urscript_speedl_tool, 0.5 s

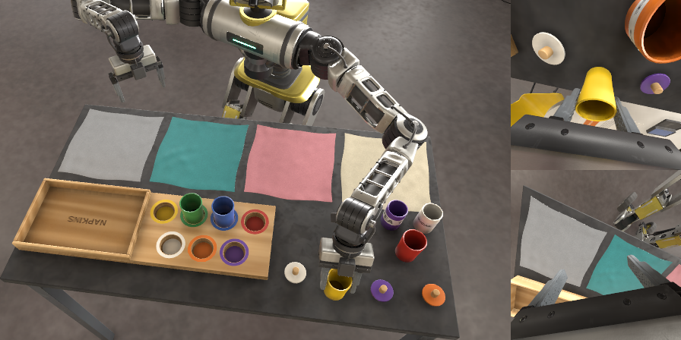R -320 831 844, 0 100 0, 87 0 49, 110. L 190 937 320, -5 93 -37, 99 1 -13, 57. Base. Camera 1003, 0 82 57, 100 0 0

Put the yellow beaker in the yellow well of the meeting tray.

speedl(in_tool([0.000, 0.000, 0.000, 0.00, 0.00, 0.00]), a=5) # right
rq_move(0) # right
speedl(in_tool([-0.056, -0.021, -0.150, 0.00, 0.00, 0.02]), a=5) # left
rq_move(135) # left
set_base([0.000, 0.000, 0.000])
